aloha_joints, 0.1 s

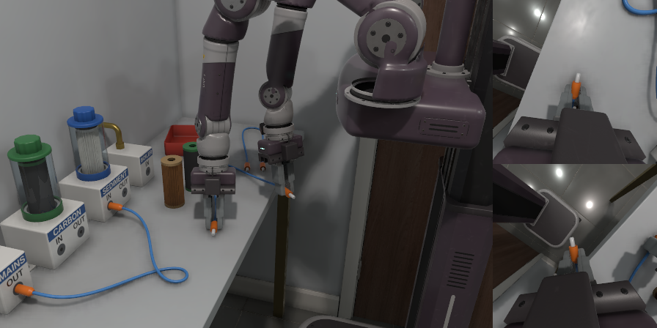R joints -46 33 59 77 47 16 -138, 251 79 860, -16 13 -98, 67 75 -1, 14. L joints -6 46 53 73 -42 16 155, 382 198 815, -6 19 -98, 96 30 0, 14. Torso joints 824. Base. Camera 62 999 1382, 26 -86 -44, -96 -30 0
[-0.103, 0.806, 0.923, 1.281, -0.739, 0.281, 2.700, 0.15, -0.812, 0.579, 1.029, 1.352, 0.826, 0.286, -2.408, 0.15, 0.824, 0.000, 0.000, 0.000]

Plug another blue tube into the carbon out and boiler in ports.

[-0.103, 0.796, 0.920, 1.294, -0.731, 0.282, 2.693, 0.00, -0.813, 0.565, 1.021, 1.371, 0.817, 0.288, -2.397, 0.00, 0.823, 0.000, 0.000, 0.000]
